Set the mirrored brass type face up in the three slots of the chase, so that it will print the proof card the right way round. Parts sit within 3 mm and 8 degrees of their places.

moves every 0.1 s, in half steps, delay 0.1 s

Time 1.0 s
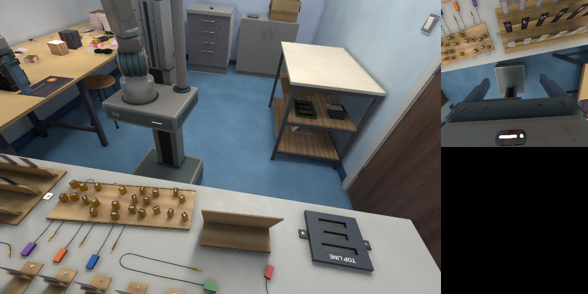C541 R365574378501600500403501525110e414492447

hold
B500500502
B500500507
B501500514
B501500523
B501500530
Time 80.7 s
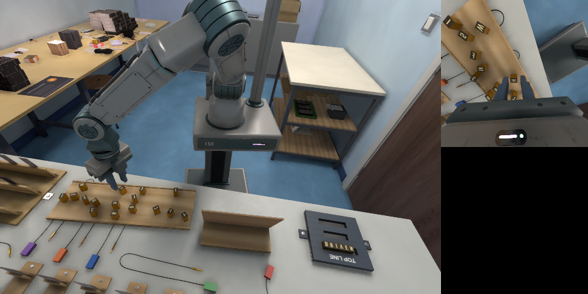C541 R431635352500600500547500588025e500523362

hold
R501508497500502500500
R501516497500504500500
R501522497
R499520498
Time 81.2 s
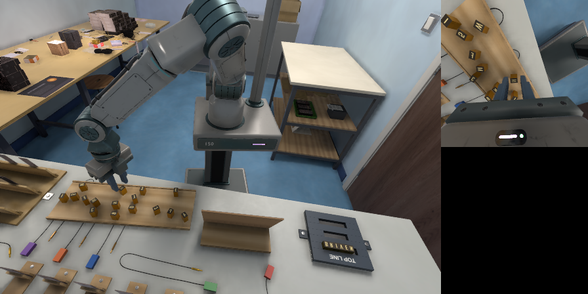C541 R431637351500600500548500588025e500524361

R500518500
R500512500
R500506500
hold
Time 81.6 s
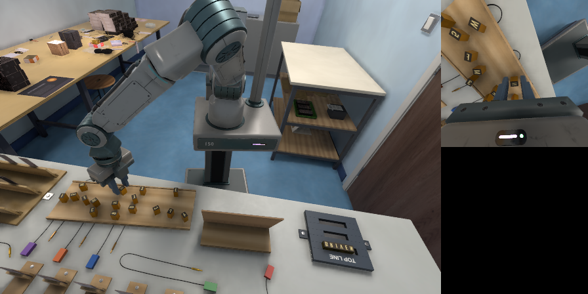C541 R431640351500600500548500588025e498526360

hold
R500500500500500500475
hold
hold
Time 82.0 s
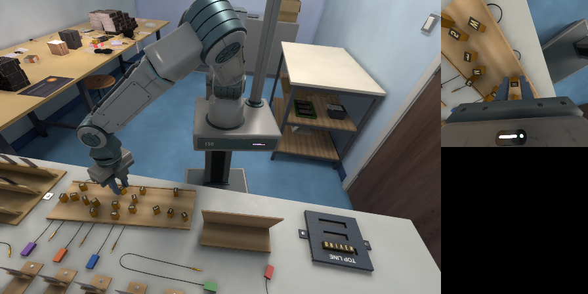C541 R431640351500600500548500588016e498526360

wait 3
R500488500
R500476500
R500462500
R502456499
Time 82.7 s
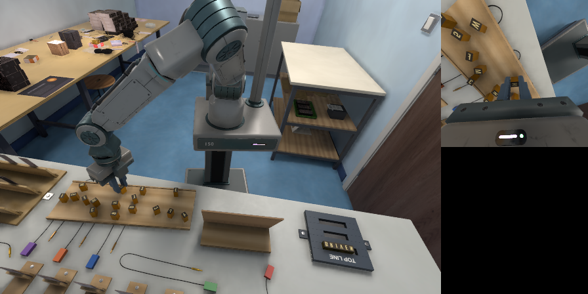C541 R431639351500600500548500587016e499525361

R514464496500492500500
R532478493502482499500
R566488488502462499500
R594488482504446498500
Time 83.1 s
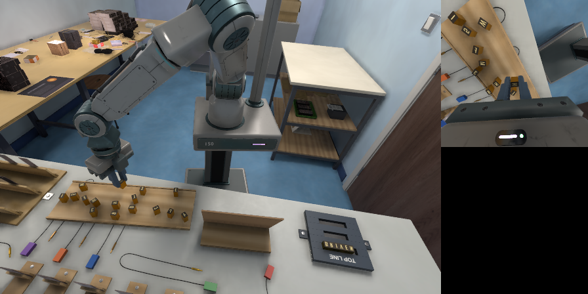C541 R434631350500600500543500590016e503520364

R619488479504432498500e572460537
R630490479504426498500
R636494478504422500500
R636494483504422500500
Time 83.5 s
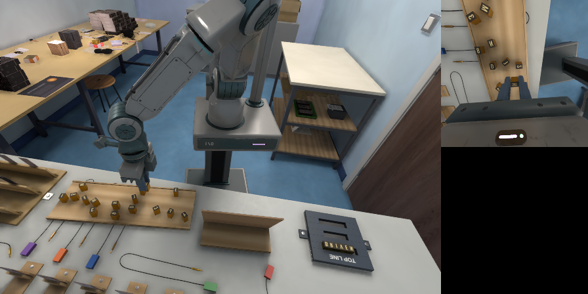C541 R455629346500600502501498600016e516513371

R636494483504422500500
R636496484504422500500
R636496484503422501500
R636498484503424501500e553486545
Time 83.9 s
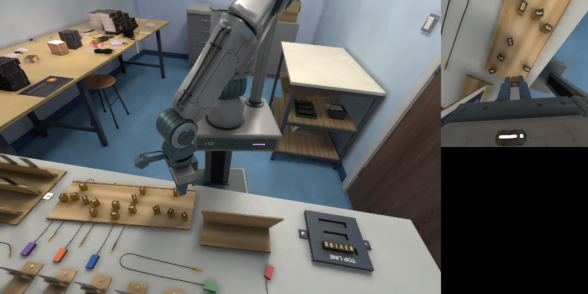C541 R483628343497600504449495586016e528506382

R636498483503424503500
R638500482503422503500
R637498480502422504500
R634500479501424502500
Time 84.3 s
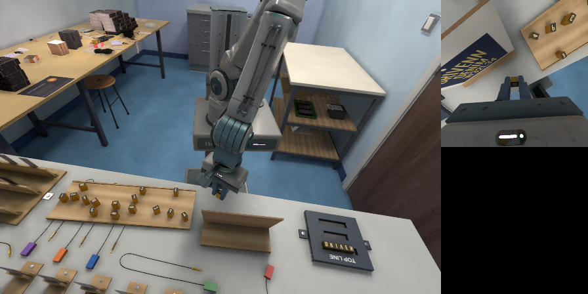C541 R510628340492600504412492546016e538504391

R635500476501422502500
R636502472502422504500
R634502468500422504500
R633504466499424503500e548522502
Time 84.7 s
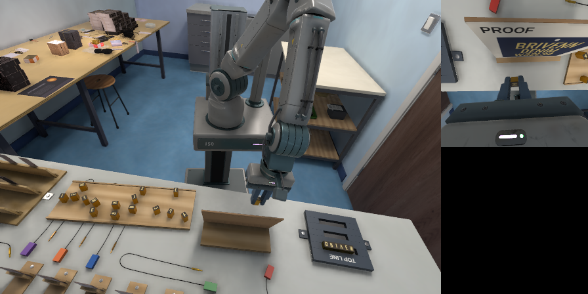C541 R537628335489599499401489494016e547505395

R634504462499422503500
R634504457499422503500
R629506451497422503500
R627506445496424502500
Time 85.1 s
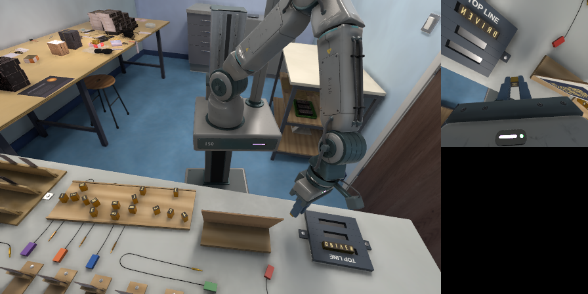C541 R564629328489599493419487443016e556510394

R621508443496426502500
R614508440496428500500
R596510445497438499500
R576510453497450499500
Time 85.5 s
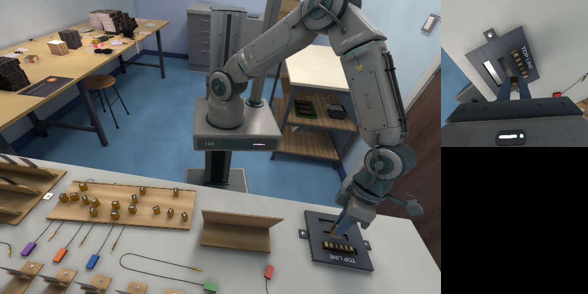C541 R589630317493599486458484410016e562518387

R549510467497466499500
R528506480497480499500
R511502489
R503500497500496500500
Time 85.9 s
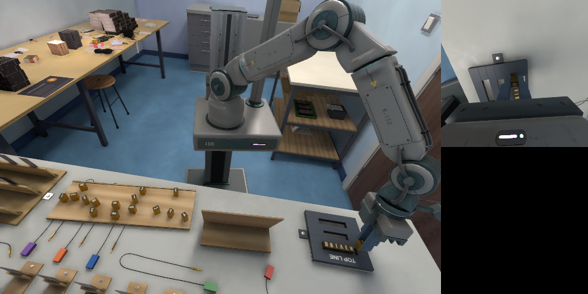C541 R601632310497599483484483403016e564525381

hold
R498500501500500500500
hold
R500500500
hold
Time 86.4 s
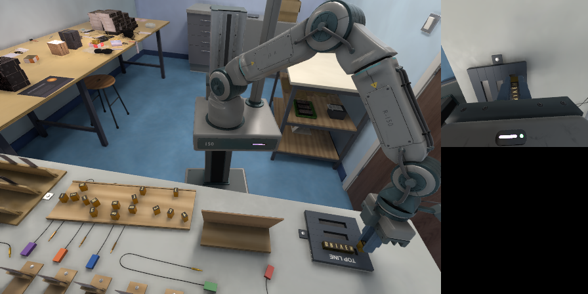C541 R601633309498599483485483403016e564525381

hold
R498512501
R496522500499500498500
R494522500
R492512501
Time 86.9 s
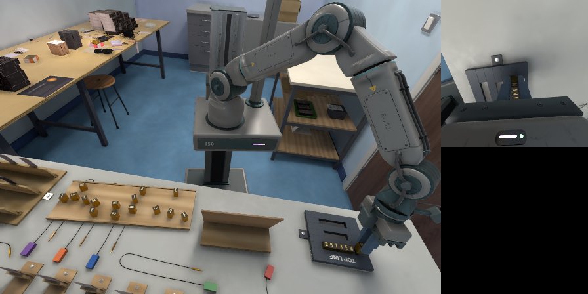C541 R601636309498599483485483403016e564526380

R494508502
R496510502
R499508503
R500506504
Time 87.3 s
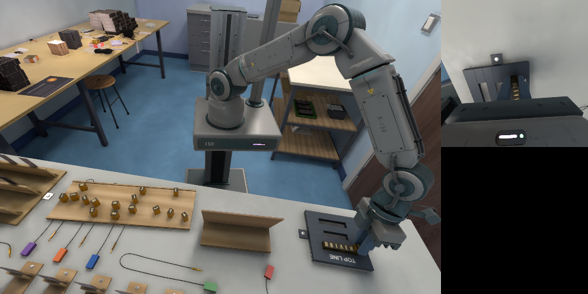C541 R600638309499599483485483403016e564527379

R500506504510500498500
R500508500519500499500
R499514498524500496500
R499516498523500497500
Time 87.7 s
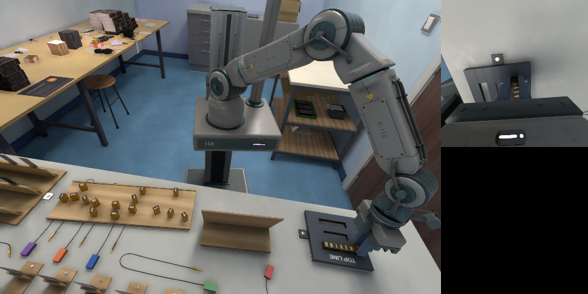C541 R600639309499600491485491402016e563528376

R497510499516500498500e495522478
R497506499e501512491
R498502501
hold
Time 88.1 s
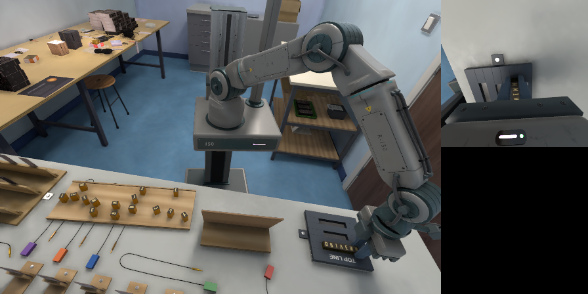C541 R600641309501600500485500401016e562533371

hold
R500502500500500500510
R501500502500500500509
hold
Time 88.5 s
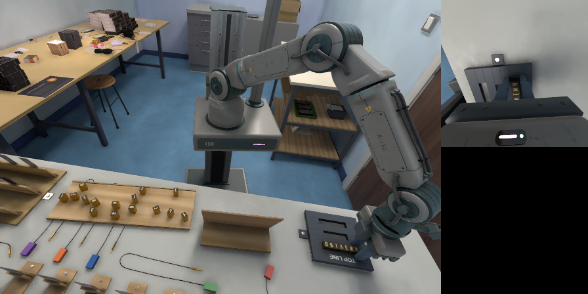C541 R600641309501600500485500401026e562533371

hold
hold
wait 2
R499484498
R496472502
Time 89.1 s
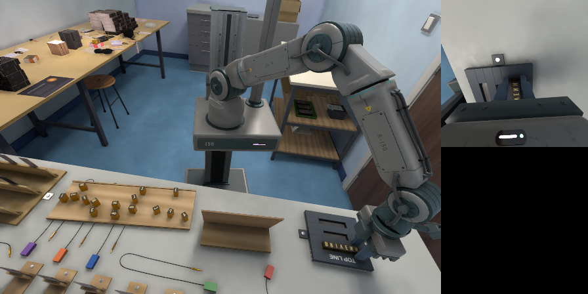C541 R600641309501600500485500401025e562533371

R489472509500504500500
R475482523500510500500
R451488544500518500500
R427486563500526500500
